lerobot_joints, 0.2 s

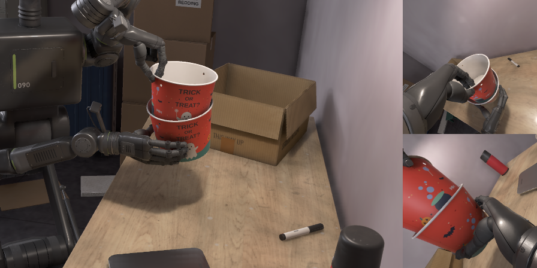R joints 47 -2 -50 85 -156 17 -77, 542 225 1006, 0 99 12, 100 0 -2, 96, tips 14 -23 116, 21 122 114, 4 120 117, -13 117 115, -28 113 96. L joints 140 -3 -134 55 -74 115 -61, 552 160 1172, 5 24 -97, -1 -97 -24, 0, tips 14 -41 123, 23 -50 124, 5 -50 125, -10 -43 56, -22 -41 51. Torso joints 232. Camera 1668 -411 1556, -78 50 -39, 51 86 9
{"right_j1.pos": 47.1, "right_j2.pos": -2.0, "right_j3.pos": -49.6, "right_j4.pos": 84.9, "right_j5.pos": -156.4, "right_j6.pos": 17.3, "right_j7.pos": -77.4, "right_grip.pos": 100, "right_thumb_x.pos": 14.4, "right_thumb_y.pos": -23.5, "right_thumb_z.pos": 116.0, "right_index_x.pos": 21.1, "right_index_y.pos": 122.4, "right_index_z.pos": 113.8, "right_middle_x.pos": 4.1, "right_middle_y.pos": 120.2, "right_middle_z.pos": 116.6, "right_ring_x.pos": -12.6, "right_ring_y.pos": 116.9, "right_ring_z.pos": 115.3, "right_little_x.pos": -28.1, "right_little_y.pos": 112.8, "right_little_z.pos": 96.1, "left_j1.pos": 140.4, "left_j2.pos": -3.1, "left_j3.pos": -134.4, "left_j4.pos": 55.3, "left_j5.pos": -73.7, "left_j6.pos": 115.1, "left_j7.pos": -61.4, "left_grip.pos": 0, "left_thumb_x.pos": 14.1, "left_thumb_y.pos": -41.1, "left_thumb_z.pos": 123.3, "left_index_x.pos": 23.4, "left_index_y.pos": -50.4, "left_index_z.pos": 124.4, "left_middle_x.pos": 5.4, "left_middle_y.pos": -50.4, "left_middle_z.pos": 124.7, "left_ring_x.pos": -10.3, "left_ring_y.pos": -43.0, "left_ring_z.pos": 56.1, "left_little_x.pos": -21.9, "left_little_y.pos": -41.4, "left_little_z.pos": 51.1, "t1.pos": 231.5}

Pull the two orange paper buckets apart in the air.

{"right_j1.pos": 48.5, "right_j2.pos": -0.6, "right_j3.pos": -50.0, "right_j4.pos": 86.6, "right_j5.pos": -154.7, "right_j6.pos": 20.1, "right_j7.pos": -76.7, "right_grip.pos": 100, "right_thumb_x.pos": 15.4, "right_thumb_y.pos": -27.5, "right_thumb_z.pos": 114.0, "right_index_x.pos": 21.1, "right_index_y.pos": 124.8, "right_index_z.pos": 111.4, "right_middle_x.pos": 4.1, "right_middle_y.pos": 122.6, "right_middle_z.pos": 114.3, "right_ring_x.pos": -12.6, "right_ring_y.pos": 119.9, "right_ring_z.pos": 113.3, "right_little_x.pos": -28.1, "right_little_y.pos": 115.2, "right_little_z.pos": 93.7, "left_j1.pos": 140.7, "left_j2.pos": -7.5, "left_j3.pos": -139.4, "left_j4.pos": 55.4, "left_j5.pos": -74.9, "left_j6.pos": 115.8, "left_j7.pos": -62.0, "left_grip.pos": 0, "left_thumb_x.pos": 15.7, "left_thumb_y.pos": -69.6, "left_thumb_z.pos": 109.1, "left_index_x.pos": 19.4, "left_index_y.pos": -36.7, "left_index_z.pos": 117.6, "left_middle_x.pos": 4.8, "left_middle_y.pos": -33.6, "left_middle_z.pos": 113.9, "left_ring_x.pos": -10.6, "left_ring_y.pos": -42.5, "left_ring_z.pos": 55.6, "left_little_x.pos": -21.5, "left_little_y.pos": -41.3, "left_little_z.pos": 51.0, "t1.pos": 230.3}
